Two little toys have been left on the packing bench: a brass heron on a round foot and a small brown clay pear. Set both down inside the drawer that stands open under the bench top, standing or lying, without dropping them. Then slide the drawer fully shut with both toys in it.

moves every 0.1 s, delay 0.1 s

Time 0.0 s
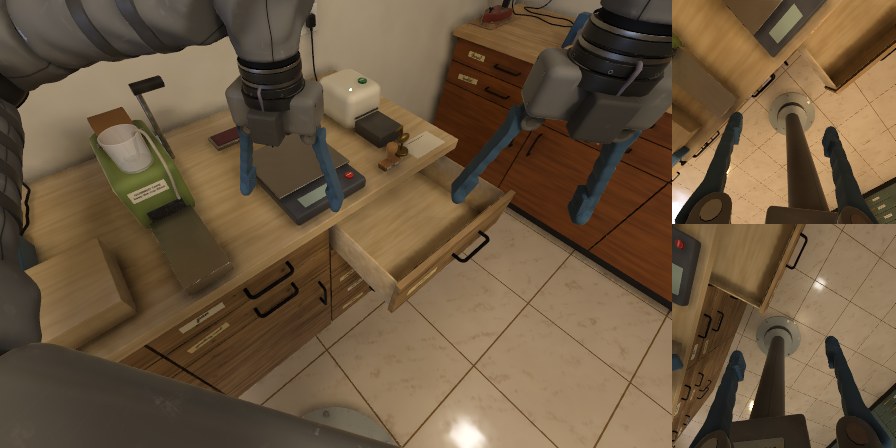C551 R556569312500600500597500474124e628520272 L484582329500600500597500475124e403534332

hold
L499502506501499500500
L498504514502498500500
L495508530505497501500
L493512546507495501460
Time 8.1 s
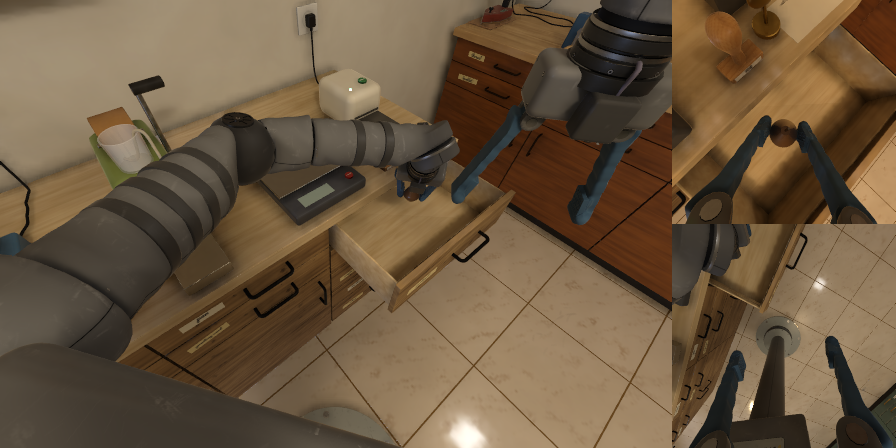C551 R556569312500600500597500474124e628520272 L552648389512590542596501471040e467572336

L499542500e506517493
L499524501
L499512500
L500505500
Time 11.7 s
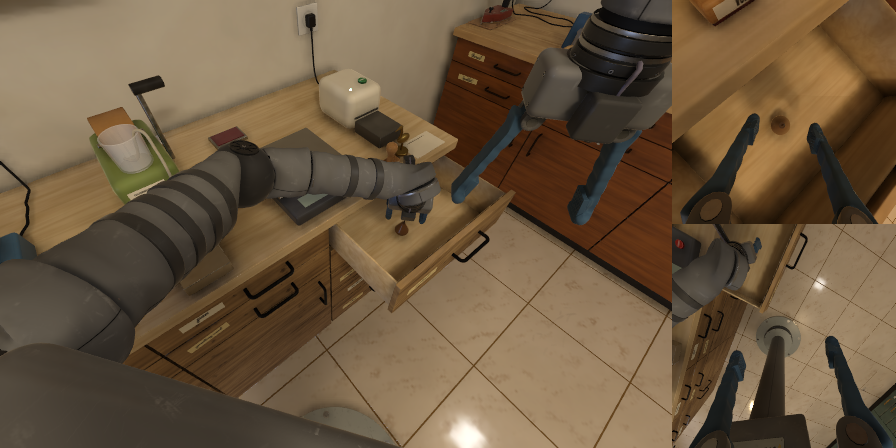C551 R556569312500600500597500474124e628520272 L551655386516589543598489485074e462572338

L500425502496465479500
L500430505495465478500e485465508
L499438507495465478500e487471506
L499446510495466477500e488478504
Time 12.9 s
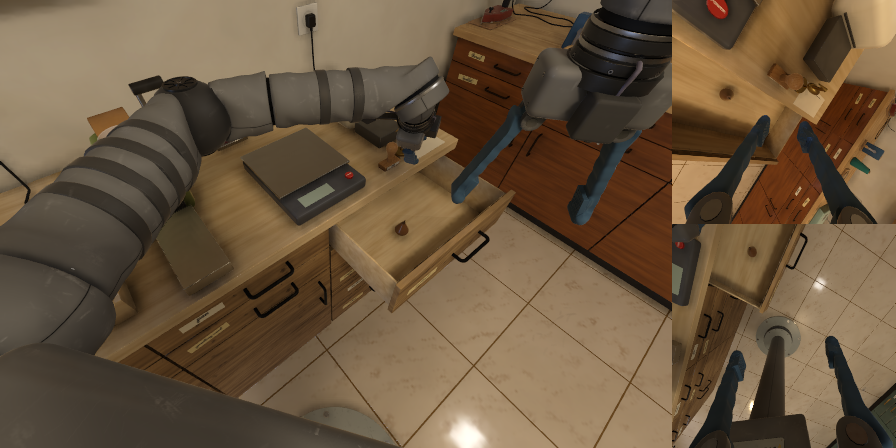C551 R556569312500600500597500474124e628520272 L550611399527581552522442578044e451557342

L496491527493469475500
L496491527492469474500e497506500
L496492528492469474500e497506500
L496492529492470474500
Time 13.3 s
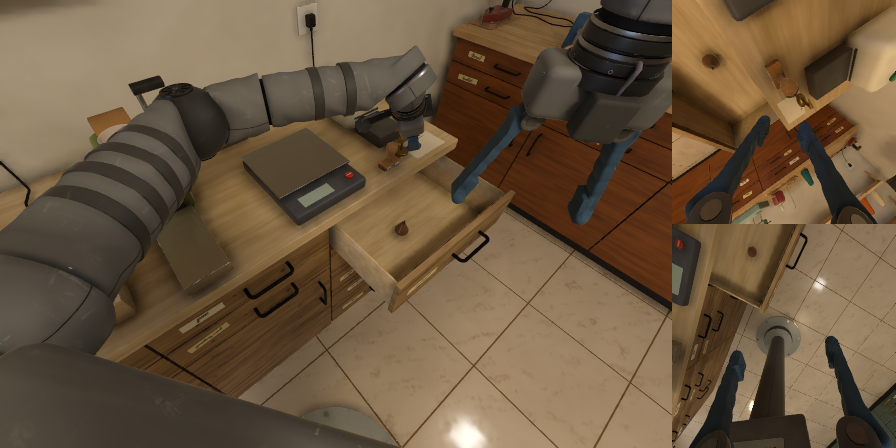C551 R556569312500600500597500474124e628520272 L548608408531578555477450583044e450559342

L497497529492472475500
L499502528492475477500e504509499
L500509524494481483500e507508498
L502512520497488489500e508507498
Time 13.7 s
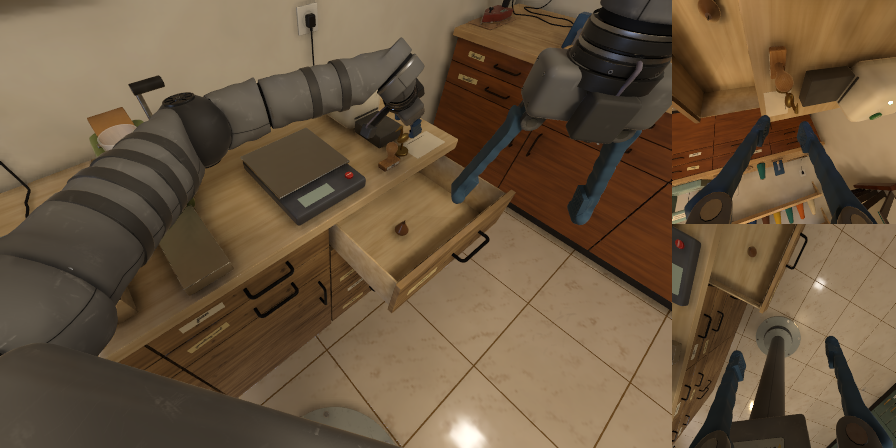C551 R556569312500600500597500474124e628520272 L548607417534575557440470574044e452562341

L502512512
L501508507
L501504503
L500501501
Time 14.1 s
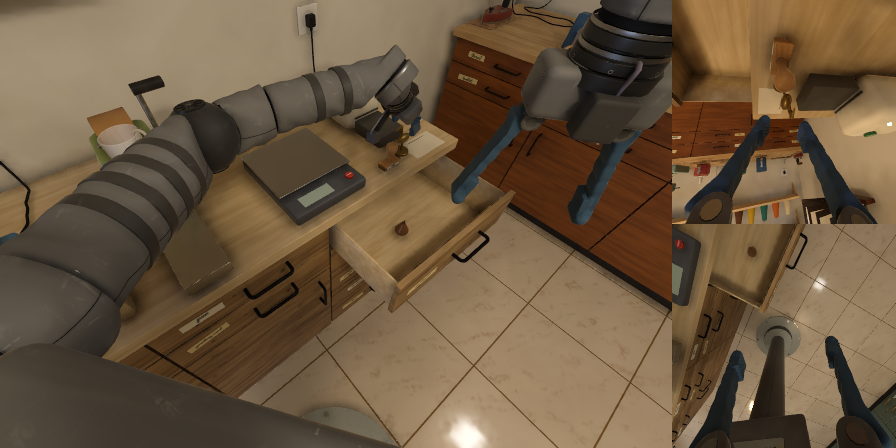C551 R556569312500600500597500474124e628520272 L548610422535574558433476570044e454564341

hold
hold
L501508504
L504516509
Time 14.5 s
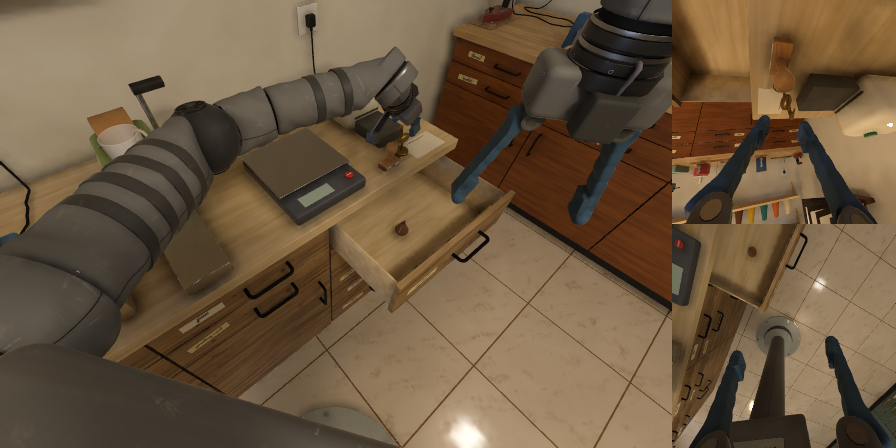C551 R556569312500600500597500474124e628520272 L548611422535573559433475570044e454564341

L507530516
L509537520
L508540520
L507535518
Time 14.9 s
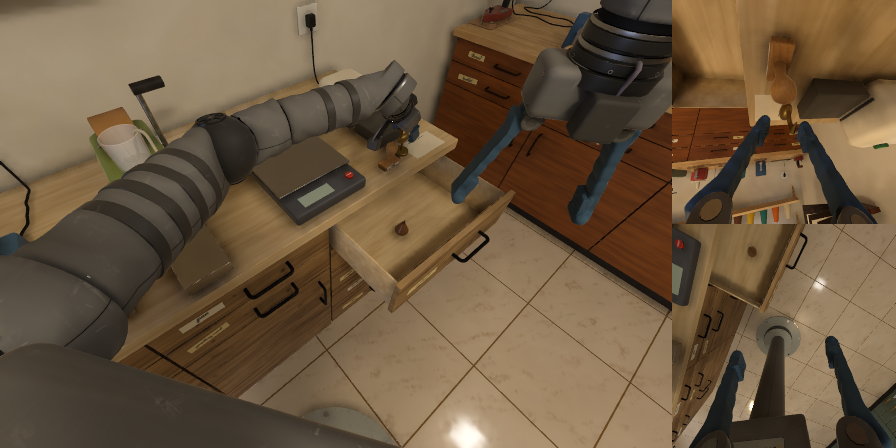C551 R556569312500600500597500474124e628520272 L551621428534574558433476570044e462569338

L505528514
L504521511
L503513507
hold
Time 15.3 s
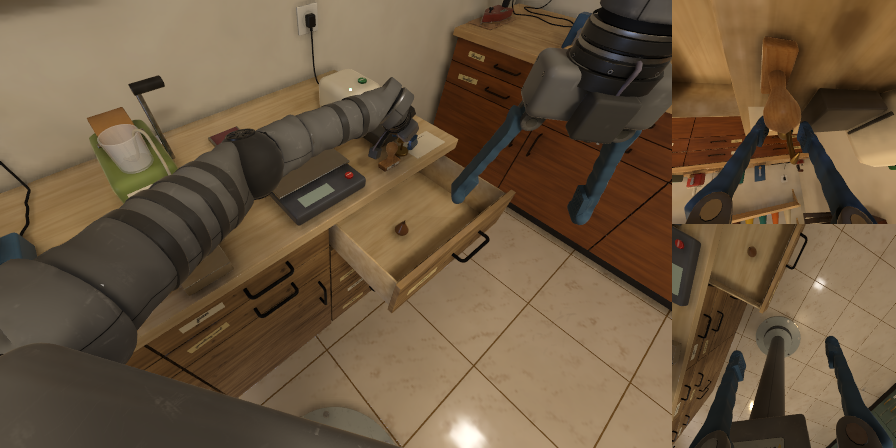C551 R556569312500600500597500474124e628520272 L552629432535574558433476570044e471572335

hold
L500500500500500500460
L500500500500500500460
L500500500500500500460
hold
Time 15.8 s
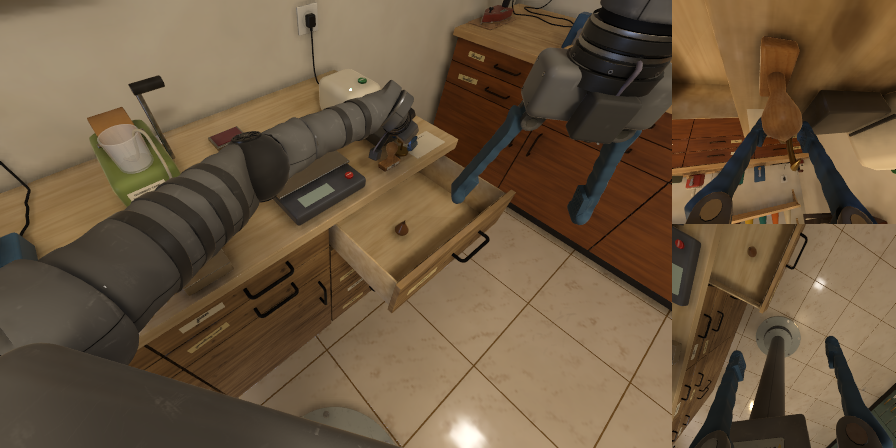C551 R556569312500600500597500474124e628520272 L553630432535573558433475570044e471572335

L500500500500500500463
hold
hold
hold
L499491498
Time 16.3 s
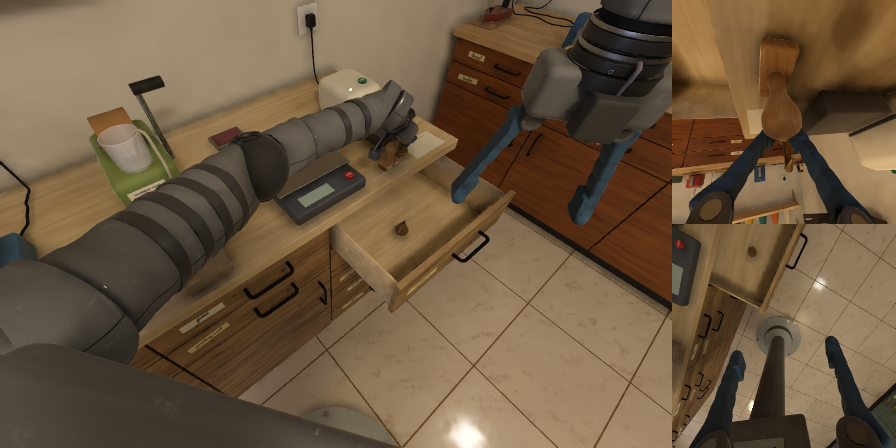C551 R556569312500600500597500474124e628520272 L552630432535573558433475570011e471572335

L499480493
L504468481500503500500
L511463465499507500500
L522469448498513501500
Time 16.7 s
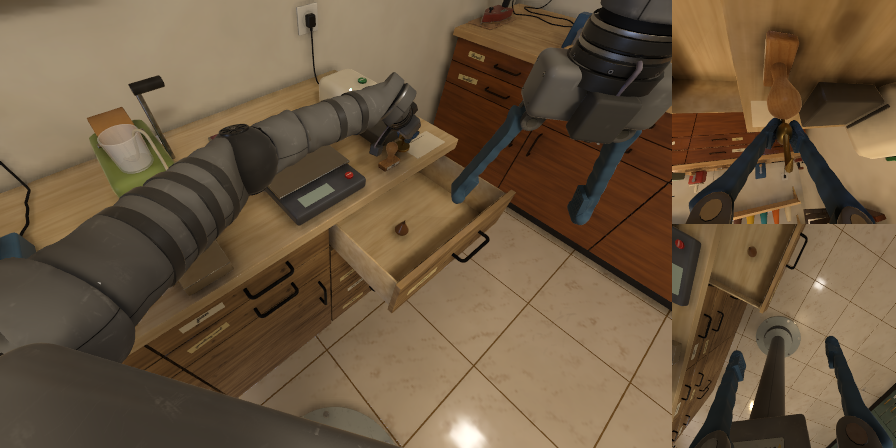C551 R556569312500600500597500474124e628520272 L554622427536573558435475572011e464569338

L531478436498517501500
L539492429498520501500
L542503427498521501500
L542519430499521500500
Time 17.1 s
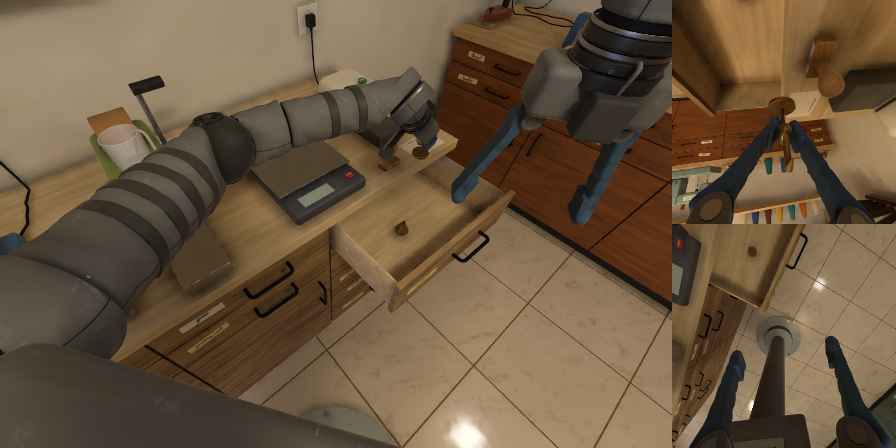C551 R556569312500600500597500474124e628520272 L564617406546574549451476584011e458568340

L538536436499520500500
L530556449500518499500
L521568464500515499500
L511574480501512498500
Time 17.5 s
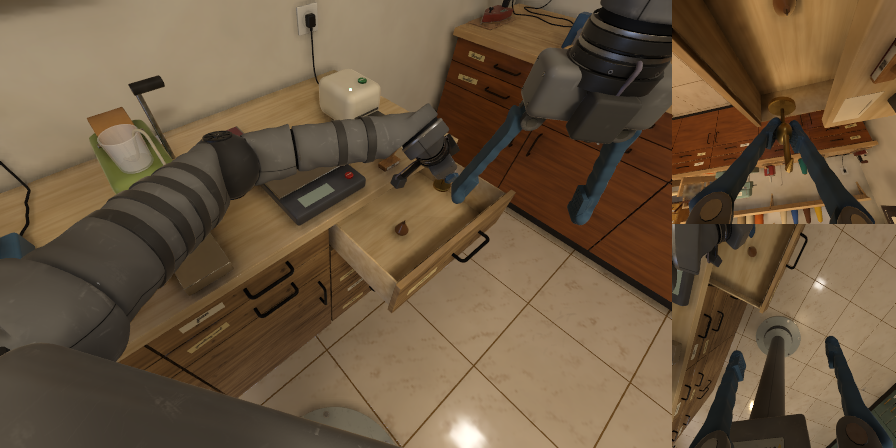C551 R556569312500600500597500474124e628520272 L574629389554575539467476591011e459574338

L505572490501509498500
L502559496
L500543498501503499500
L500525500
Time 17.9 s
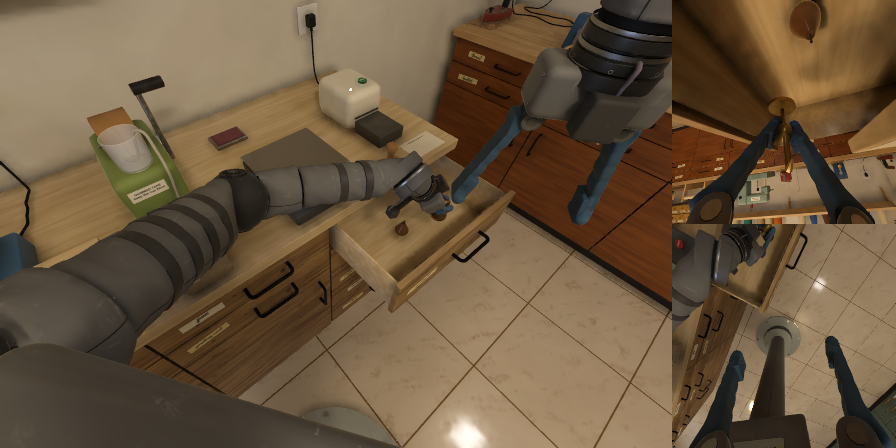C551 R556569312500600500597500474124e628520272 L576653385559573534476476594011e462589332

L499513500500501500500
hold
hold
L500500500
